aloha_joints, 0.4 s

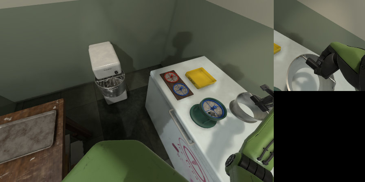R joints 40 16 83 -77 27, 695 -318 265, 23 2 -97, 85 -49 19, 11, tips 15 30 125, 20 58 126, 4 55 125, -13 51 122. Torso joints 856. Base. Camera 108 43 735, 45 34 -83, 60 -80 0
[0.695, 0.284, 1.446, -1.338, 0.466, 0.12, 0.015, 0.030, 0.125, 0.020, 0.058, 0.126, 0.004, 0.055, 0.125, -0.013, 0.051, 0.122, 0.856, 0.000, 0.000, 0.000]

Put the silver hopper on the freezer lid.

[0.684, 0.319, 1.105, -0.990, 0.499, 0.00, 0.016, 0.052, 0.118, 0.020, 0.045, 0.121, 0.004, 0.052, 0.124, -0.012, 0.048, 0.120, 0.857, 0.000, 0.000, 0.000]
